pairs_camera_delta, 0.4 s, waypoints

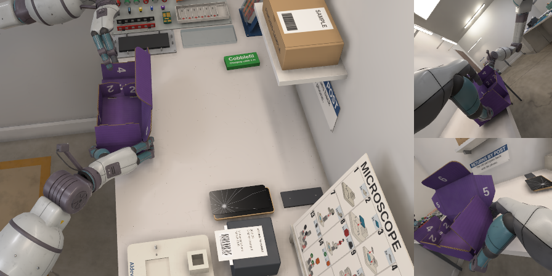R -236 23 1344, -8 -32 95, 99 -12 5, 119, tips 22 -19 148, 29 139 148, 6 127 155. L -289 -231 1461, 24 93 29, -1 -30 95, 49, tips 21 -10 153, 21 -104 154, 9 -54 93. Base. Camera 1132, 0 -59 -81

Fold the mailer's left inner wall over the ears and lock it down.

R: position x=+0 y=+0 z=+1 rotation rx=-0.1 ry=-0.4 rz=+0.1 grip=-3 thumb thumb_x=-1 thumb_y=+5 thumb_z=+1 index index_x=+0 index_y=-4 index_z=+2 middle middle_x=+0 middle_y=-8 middle_z=+1 | L: position x=-12 y=-16 z=+9 rotation rx=+13.7 ry=-5.4 rz=+1.3 grip=-1 thumb thumb_x=+0 thumb_y=-1 thumb_z=+0 index index_x=+0 index_y=+0 index_z=+0 middle middle_x=-1 middle_y=+0 middle_z=+0 | base forward=+0 left=+0 turn_left=+0.0
